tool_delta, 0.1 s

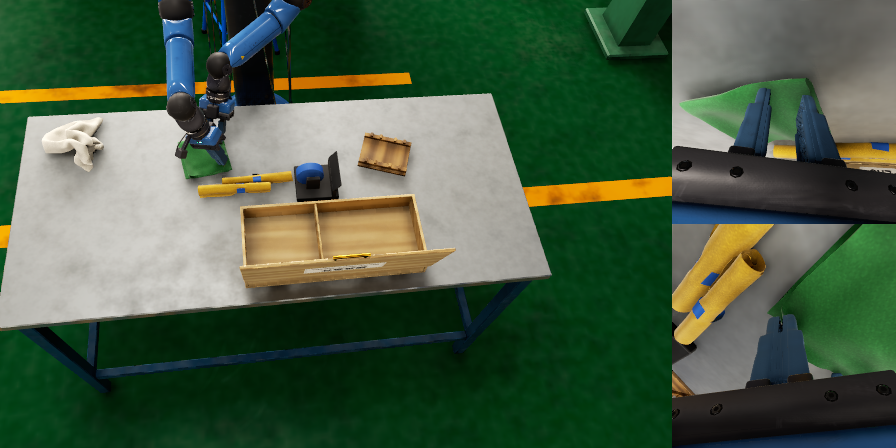R -232 1414 978, 39 92 -9, -86 40 32, 2. L -264 1430 1068, -11 86 -50, 98 -1 -22, 27. Base. Camera 2312, 7 88 48, 100 -8 0

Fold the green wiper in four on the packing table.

R500494503487498500499 L501500502500501500500 B500500500
